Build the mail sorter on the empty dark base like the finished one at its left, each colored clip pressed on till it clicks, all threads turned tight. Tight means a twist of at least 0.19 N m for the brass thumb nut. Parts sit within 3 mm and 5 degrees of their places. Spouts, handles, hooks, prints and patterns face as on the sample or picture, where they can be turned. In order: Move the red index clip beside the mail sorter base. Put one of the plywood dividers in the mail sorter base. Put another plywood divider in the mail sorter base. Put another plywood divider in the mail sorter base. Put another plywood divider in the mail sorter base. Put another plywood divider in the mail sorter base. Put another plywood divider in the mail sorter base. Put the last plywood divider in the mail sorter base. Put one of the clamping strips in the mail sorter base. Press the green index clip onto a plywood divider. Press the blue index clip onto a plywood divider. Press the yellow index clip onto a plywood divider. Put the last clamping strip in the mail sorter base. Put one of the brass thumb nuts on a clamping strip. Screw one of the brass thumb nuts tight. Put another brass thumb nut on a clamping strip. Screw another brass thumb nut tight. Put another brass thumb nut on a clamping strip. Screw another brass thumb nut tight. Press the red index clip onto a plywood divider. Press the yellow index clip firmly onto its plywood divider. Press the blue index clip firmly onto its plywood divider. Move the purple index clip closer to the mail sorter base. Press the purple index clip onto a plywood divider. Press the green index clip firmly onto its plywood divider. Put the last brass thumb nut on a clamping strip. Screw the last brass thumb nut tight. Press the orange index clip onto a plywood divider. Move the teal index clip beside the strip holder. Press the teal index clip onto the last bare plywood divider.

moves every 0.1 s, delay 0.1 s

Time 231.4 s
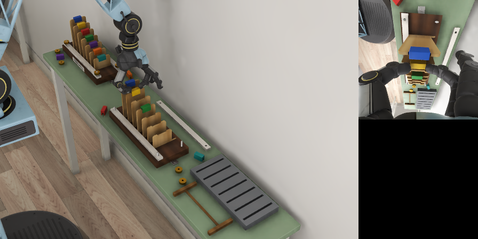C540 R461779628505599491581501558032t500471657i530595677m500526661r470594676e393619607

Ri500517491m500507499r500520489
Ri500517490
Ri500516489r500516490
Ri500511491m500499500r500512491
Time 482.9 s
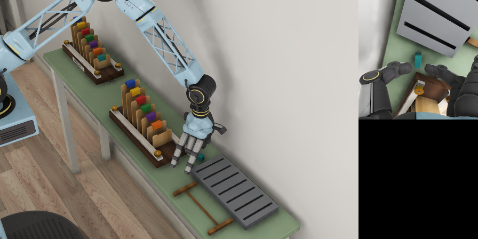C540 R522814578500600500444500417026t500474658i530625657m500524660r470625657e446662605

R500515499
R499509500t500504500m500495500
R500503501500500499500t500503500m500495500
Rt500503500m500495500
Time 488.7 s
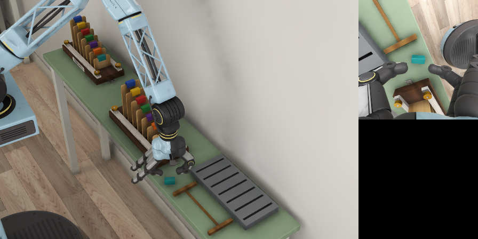C540 R495811547501600500400501490044t500465658i530622659m500532660r470623659e442652596

R499505500
R500506500
hold
R500500500500500500500
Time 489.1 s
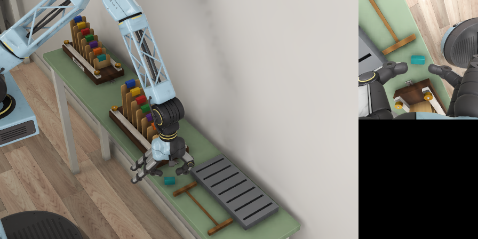C540 R495812547501600500400501491044t500465658i530622659m500532660r470623659e442652597

hold
hold
R500505500
R500511501t500503500i500503497m500498500r500502498
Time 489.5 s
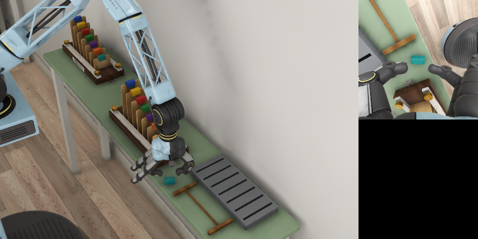C540 R495812547501600500400501491044t500465658i530622659m500532660r470623659e442653597

R500516501t500507500m500495500
R501515501m500495500
R500510500i500503497m500495500
Rt500503500m500495500
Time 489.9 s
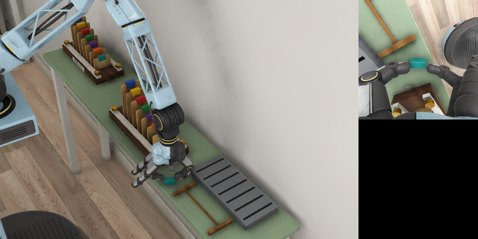C540 R495818547500600500400500491033t500471658i530621660m500528660r470622660e445657596

Rt500499500m500495500
R500500500t500501499i500502498m500495498r500502498
Ri500501499r500500499
Rt500504499i500501499m500495498
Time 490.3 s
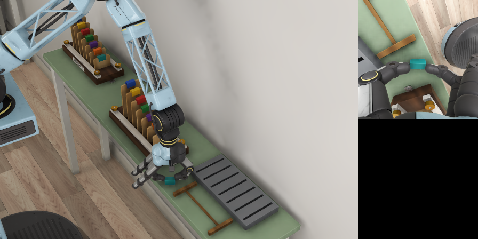C540 R495818547501600500400501491031t500471657i530620661m500525660r470621661e445657596

Ri500501499r500501499
Rr500502498
R500499500
R500494500
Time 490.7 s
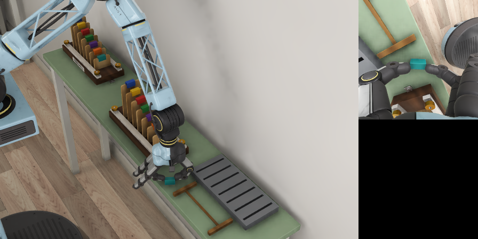C540 R495818547501600500400501491030t500471658i530618663m500525660r470617664e445656596

R500487501
R498480508500496501500
R496474516500492501500t500504498i500502498m500494497
R495470528500488500500
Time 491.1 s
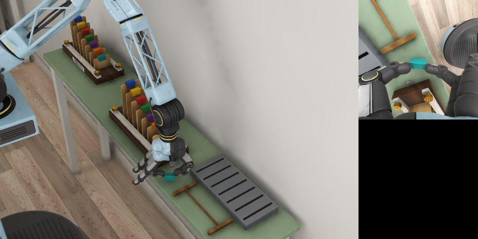C540 R494813549500600500401500487030t500471658i530618663m500525660r470616665e443654597

R493469536500485500500t500505498i500502499m500492497r500504497
R492473545500483500500t500506497r500503497
R490478551500483501500i500502498m500491497r500503498
R490480554500483501500t500507497i500499500r500501499
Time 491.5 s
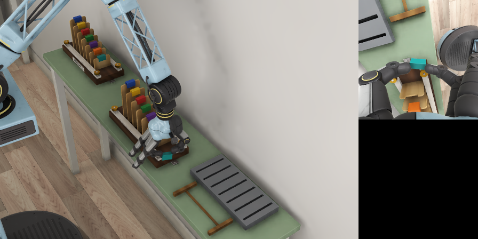C540 R492801564501600500406501467029t500471658i530618663m500524659r470617663e431643604

R490481554500483500500t500508496i500497502m500490496r500497502
R491483549500485500500i500495504m500489496r500497502
R492486541500488500500t500509496i500495504m500488496r500496503
R495496526500492501500i500495503m500487495r500496503
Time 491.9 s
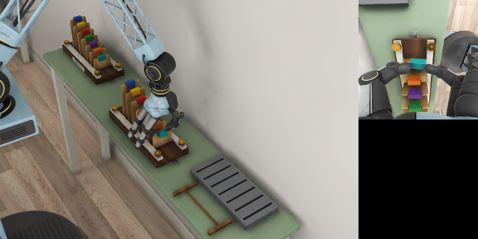C540 R488793585501600500416500446029t500472658i530615665m500524660r470615664e419637613

R498504512
R500506503501499500500t500511495i500498501m500485494r500497502
hold
R500500500501500500500t500512494i500498501m500484493r500498501
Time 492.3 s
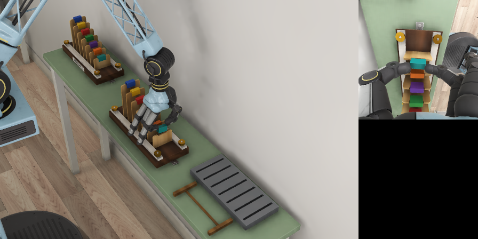C540 R487794590500600500418500442029t500472658i530610668m500524660r470612667e416636616

Ri500498502m500483492r500497502
hold
Rt500513493i500498502m500481491r500497502
R500502500
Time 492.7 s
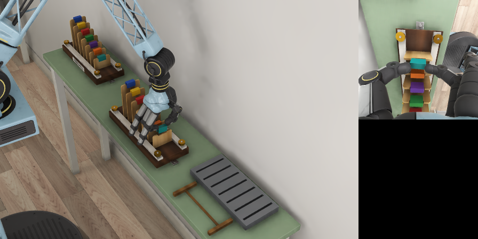C540 R487794590500600500418500442029t500472658i530609669m500524660r470609669e417636615

R501506499501499499500
R501508499t500515492m500479490r500497501
R500508499
R500508501t500516492m500478489r500497501
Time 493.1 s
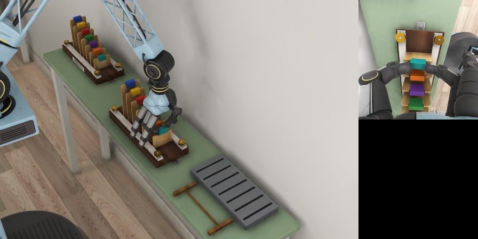C540 R487796590501600501419502441029t500472658i530607670m500524660r470606671e418637614

R500508501
R500506499t500516491i500499500m500477488r500498501
hold
Rt500517490i500498501m500475487r500498502
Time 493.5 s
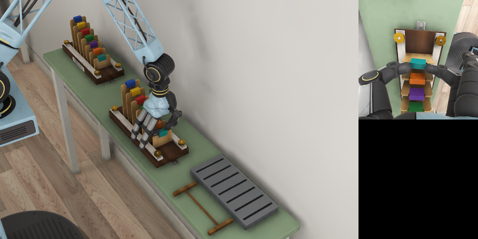C540 R487799590501600501419502441028t500472659i530606671m500524660r470603671e420638614

Rt500518490i500496502r500498502
Ri500495503m500474487r500497502
R500503500i500495502m500473486
R500507500t500519489i500496502m500473485r500497501
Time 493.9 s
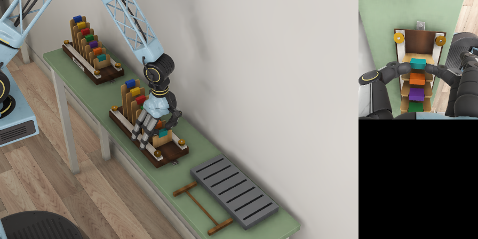C540 R487800590501600501419502441028t500472659i530602673m500524660r470601674e421639614

R501511500
R500514500t500520489i500498501m500471484r500498501
Rt500519491i500498501m500469482
R499512500
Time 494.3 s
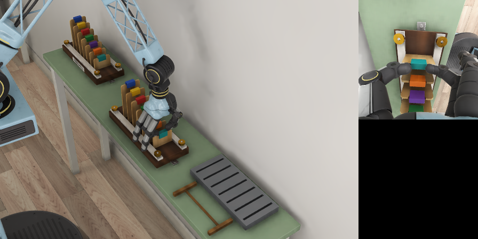C540 R487801590502600502419502441029t500473656i530598674m500526660r470598675e422639614

R499508500i500497501m500467482r500498501
R499504500
R499500500t500519491i500497501m500467481r500497501
R499497500
R500496500
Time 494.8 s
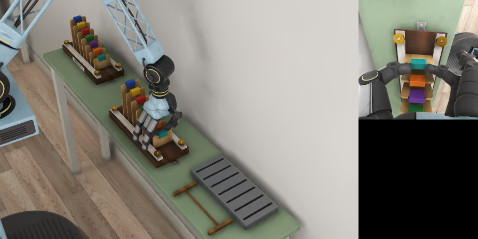C540 R487800590501600502419502441029t500473657i530596675m500525660r470596675e421639614

R500497500
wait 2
Rt500512494m500480490
Rt500501499m500498499
Rt500499500m500501500
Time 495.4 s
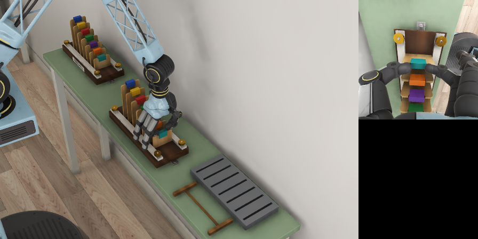C540 R487800590501600502419502441028t500473658i530595676m500525661r470595676e421639614

hold
Rt500498500m500502500
Rt500497500i500504498m500502500r500504498
Rt500494500i500507497m500505500r500507497
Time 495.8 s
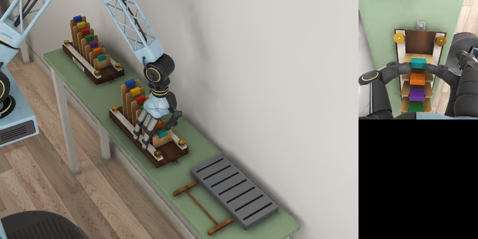C540 R487799590501600501419502441031t500471658i530595675m500526661r470595676e421638614

Ri500518491m500505499r500515492
Ri500520488r500517490
Ri500517488r500516490
Ri500511491r500514490
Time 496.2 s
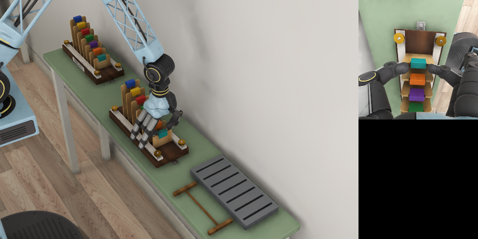C540 R487799590501600501419502441041t500467658i530615665m500531660r470613666e421639614

Ri500508493r500511492
R500497500t500498500i500506495m500502500r500507494
R500490500t500495503m500505503r500504496
R498482498t500492508m500508508r500502498
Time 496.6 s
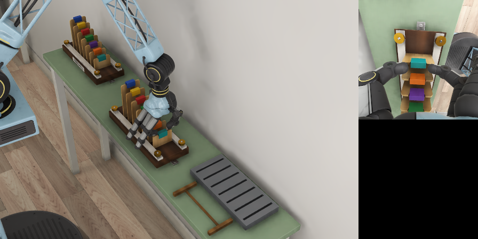C540 R487798590501600501419502441044t500465658i530624657m500533661r470623658e420638614

R495475494t500490512m500510512
R490470488
R483467480t500496506
R477465473t500496503
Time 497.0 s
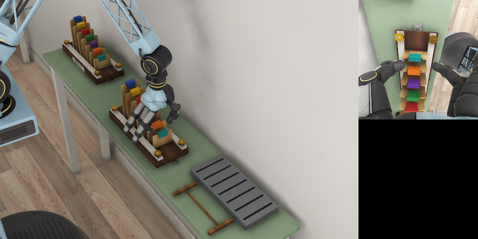C540 R485788587501600501419502441064t500456669i530624657m500543672r470625657e414632612

R475463470499500501500t500500501
R475463470
R476464471
R478470475
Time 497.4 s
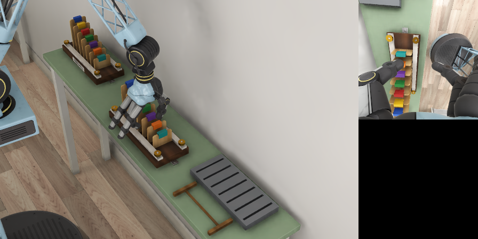C540 R473771573501600501419501441065t500454672i530624657m500543673r470625657e398618601

R485478481
R492488489
R497495496499500501500
hold
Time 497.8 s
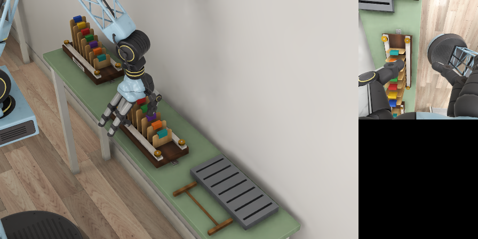C540 R469765568501600501419501441064t500455671i530624657m500543673r470625657e392614597

hold
hold
hold
hold
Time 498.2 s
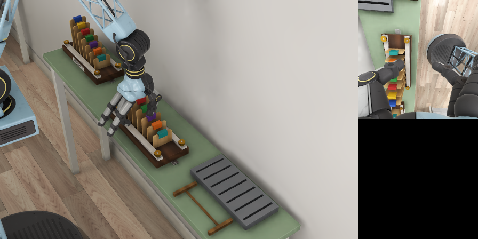C540 R469765568500600500419500441064t500455671i530624657m500543673r470625657e392615597

hold
hold
hold
hold
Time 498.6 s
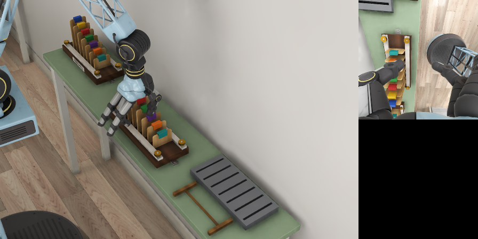C540 R469765568500600500419500441064t500455671i530624657m500543673r470625657e392615597

hold
hold
hold
hold
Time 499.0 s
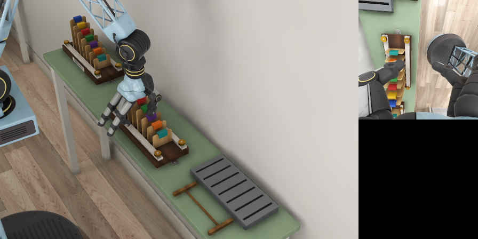C540 R469765568500600500419500441064t500455671i530624657m500543673r470625657e392615597

done
